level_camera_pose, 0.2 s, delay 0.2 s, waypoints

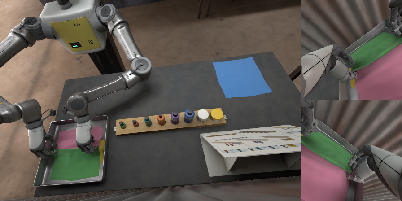R -580 702 154, 1 99 -13, 7 -13 -99, 22, tips 15 32 134, 25 70 135, 7 70 135, -12 71 131. L -383 702 168, 1 99 -14, -7 14 99, 23, tips 15 -31 134, 25 -70 135, 7 -70 135, -11 -71 131. Base. Camera 759, -11 86 49, 99 12 0
R355676288501599487507487401022t500500500i500500500m500500500r500500500 L404675292501599486493514599023t500500500i500500500m500500500r500500500 B500500500

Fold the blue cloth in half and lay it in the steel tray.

R355669291501599488507487401030t499497500i500504500m500504500r500504500 L404669294501599487493513599031t499504500i500496500m500496500r500496500
